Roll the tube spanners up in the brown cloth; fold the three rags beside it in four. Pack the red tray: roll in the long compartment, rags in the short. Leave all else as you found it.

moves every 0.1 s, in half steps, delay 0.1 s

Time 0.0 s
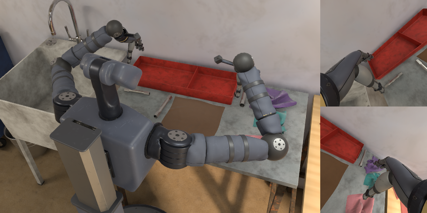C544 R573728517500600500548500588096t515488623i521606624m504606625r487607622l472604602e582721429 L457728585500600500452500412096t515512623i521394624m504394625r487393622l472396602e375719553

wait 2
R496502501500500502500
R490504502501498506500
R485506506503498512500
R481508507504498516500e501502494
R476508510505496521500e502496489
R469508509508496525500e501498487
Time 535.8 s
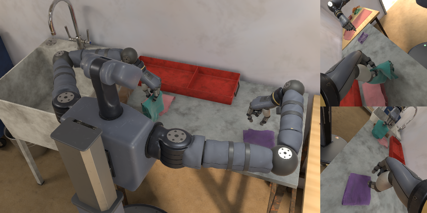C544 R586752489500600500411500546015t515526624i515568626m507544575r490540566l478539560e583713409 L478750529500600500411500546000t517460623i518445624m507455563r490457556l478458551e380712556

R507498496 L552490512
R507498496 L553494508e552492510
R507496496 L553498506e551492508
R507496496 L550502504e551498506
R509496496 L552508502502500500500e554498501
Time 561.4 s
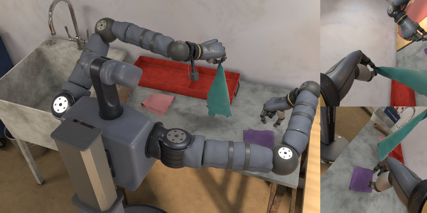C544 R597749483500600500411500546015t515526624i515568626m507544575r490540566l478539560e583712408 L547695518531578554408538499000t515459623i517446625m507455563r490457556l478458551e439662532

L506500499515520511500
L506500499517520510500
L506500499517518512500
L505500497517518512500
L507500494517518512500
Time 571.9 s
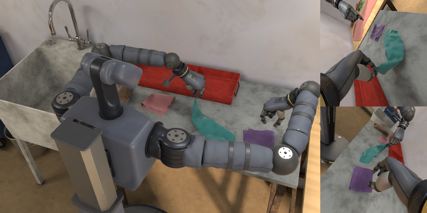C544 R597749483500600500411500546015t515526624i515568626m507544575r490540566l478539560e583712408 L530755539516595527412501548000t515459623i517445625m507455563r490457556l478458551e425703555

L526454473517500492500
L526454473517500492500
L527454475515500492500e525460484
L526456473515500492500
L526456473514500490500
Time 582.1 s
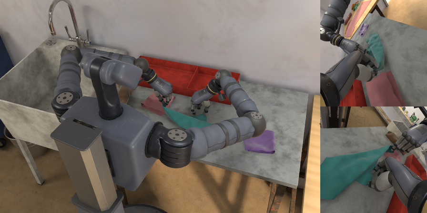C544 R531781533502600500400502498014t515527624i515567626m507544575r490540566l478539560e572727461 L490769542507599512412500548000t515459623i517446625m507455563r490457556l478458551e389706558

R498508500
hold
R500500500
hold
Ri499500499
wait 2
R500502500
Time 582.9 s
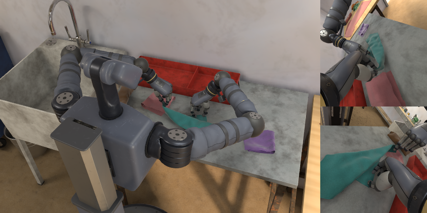C544 R531782533502600500400502496014t515527624i515566625m507544575r490540566l478539560e572728462 L490769542507599512412500548000t515459623i517446625m507455563r490457556l478458551e389706558

R500504500
R500506500
R500508500t500502500i500498501
Rt500508498i501495499m500500499l501500499
R500506498t501515496i502488497m500500497r500500497l501500497
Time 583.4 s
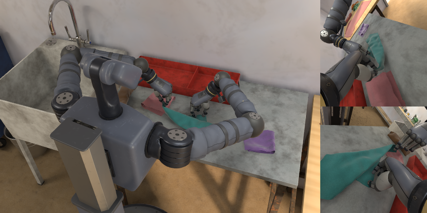C544 R530783533502600500400502496012t515527624i515565625m507544575r490540566l478539559e572728462 L489769542507599512412500548000t515459623i517446625m507455563r490457556l478458551e389706558

R500508498t502520494i503482494
R498506500m500500497r500500497
Rm500500497r500500497l501500498
R498504499t501511497i502491497m500500497l501501498
R498506499t501511496i502490496m500500497r500500497l500500498
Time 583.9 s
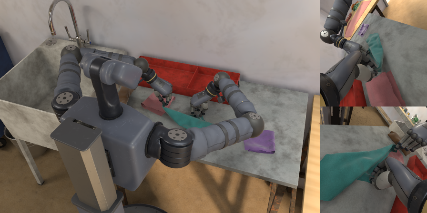C544 R530783533502600500400502496000t516540622i517555623m507544570r490540561l479540555e571729462 L490769542507599512412500548000t515459623i517446625m507455563r490457556l478458551e389706558

R498506499t501512496i502489496m500500497r500500497l500500498
R496506499m500500497l500500498
Ri501488496m500500497r500501497l500501498
Rm500500497l500501498
R498508499t501513495m500500497
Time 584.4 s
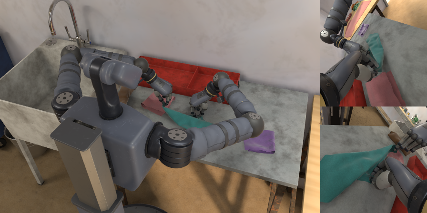C544 R529783533502600500400502496000t516540622i517555623m507544565r490541557l478541552e571729462 L490769542507599512412500548000t515459623i517446625m507455563r490457556l478458551e389706558

R496508499t501514495i502488495m500501498r500501499l500501499
Ri502488495
Rr499502499
hold
Ri502487495
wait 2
R500500500t501515495
R500494500
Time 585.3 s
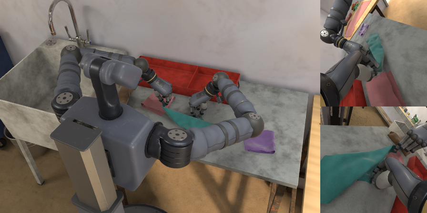C544 R529783533502600500400502496000t516539622i517554624m507545563r490543556l478542551e571729462 L490769542507599512412500548000t515459623i517446625m507455563r490457556l478458551e389706558

R498486500
R500480498t501515494i502485494
R500478498i503485494
R500478500
R500480500
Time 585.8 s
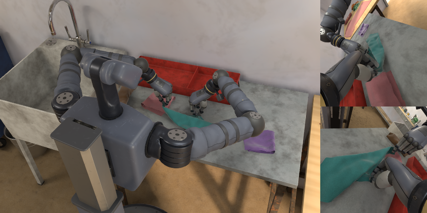C544 R529779532502600500400502496000t516540623i516555624m507545563r490543556l478542551e572727462 L490769542507599512412500548000t515459623i517446625m507455563r490457556l478458551e389706558

R500484500t501516494
hold
hold
Ri502484493
hold
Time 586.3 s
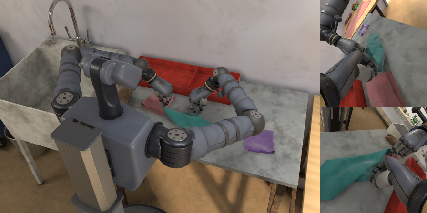C544 R529776533502600500400502496000t516541623i518555624m507545563r490543556l478542551e572726462 L490769542507599512412500548000t515459623i517446625m507455563r490457556l478458551e389706558

Ri501484493
hold
hold
hold
hold
R503484497504504499500 L502488500502500500500
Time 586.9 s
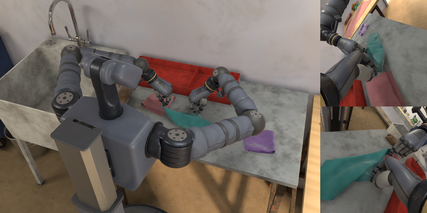C544 R529776533502600500400502496000t515541623i517555624m507545563r490543556l478542551e572726462 L490769542507599512412500548000t515459623i517446625m507455563r490457556l478458551e389706558

R507470494507508496500 L504478499503498497500
R511464493507510496500 L506472499505498497500
R513462493508512498500 L508468500505498497500
R513460495510512498500 L511468502503498497500
R515458494509512496500e517476469 L513466503505498497500
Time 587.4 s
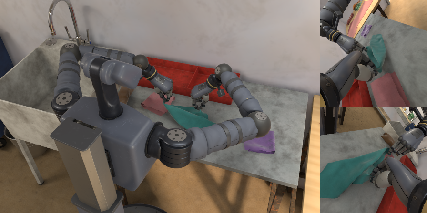C544 R532767531506600507400505506000t515541623i517555624m507545563r490543556l478542551e576722455 L492762542509598516411501546000t515459623i517446625m507455563r490457556l478458551e389703557

R517456494509514496500e516474471 L513464503507498496500
R517454494512514497500e514478472 L513464503507498496500
R519452493512512497500e514480466 L517462502507500496500
R521454493512512497500e511482470 L519462504507500496500
R523454494512512497500e510480473 L520460505507498496500
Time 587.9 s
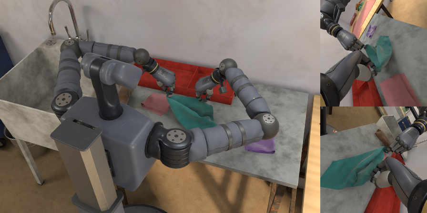C544 R537754530510598517402507519000t514542623i517555624m507545563r490543556l478542551e580716447 L496751543513597523411501546000t515459623i517446625m507455563r490457556l478458551e392697557

R523454494511512495500 L520462505507498496500
R523454494511512495500 L522460505509500496500
R526456496514512497500 L524460506509500496500
R528456497514510497500 L527460508509500496500e517472496
R530458497514510497500 L531462507509500496500
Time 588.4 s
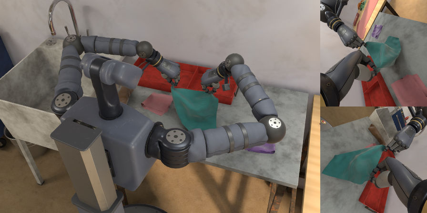C544 R544741529517595527405508531000t514542623i517555624m507545563r490543556l478542551e582711439 L503740545516594530411501545000t515459623i517446625m507455563r490457556l478458551e396691556

R533458498514510497500 L531462509511500493500
R533460500514510497500 L533464510511502493500
R533462502512510497500 L536464512511502495500
R534462504512508497500 L535464510509500496500
R534464506514508497500 L538466511509500496500
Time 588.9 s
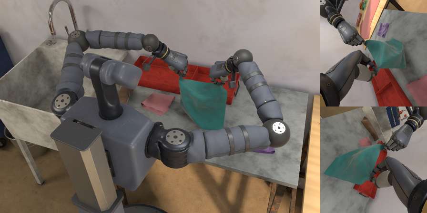C544 R553731529522591536408506540000t514542623i517555624m507545563r490543556l478542551e583709434 L512731548521590539411501546000t515459623i517446625m507455563r490457556l478458551e402687555

R534468504514508497500 L536468514511502495500
R534470504512506497500 L536470512511502495500
R532472507512506497500 L535470510509502496500
R531474507512506497500 L536472512509502496500
R530476505510504498500e501490487 L534476512507502496500e527486491
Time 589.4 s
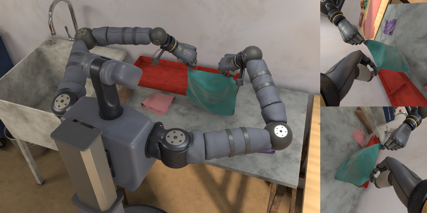C544 R562722531527585545411504546000t514542623i517555624m507545563r490543556l478542551e583708430 L522722552525585546412500547000t515459623i517445625m507455563r490457556l478458551e411684554

R528478506510504498500 L531480509507502496500
R526480504510504498500 L527480508507500496500
R513490503 L515486504505500497500
hold
R498500500
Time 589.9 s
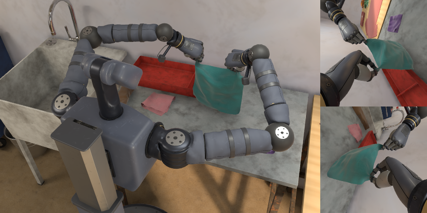C544 R569718532529582550413502549000t514542623i517555624m507545563r490543556l478542551e584707428 L529717554527582551412500548000t515459623i517445625m507455563r490457556l478458551e417681552

hold
hold
hold
hold
hold
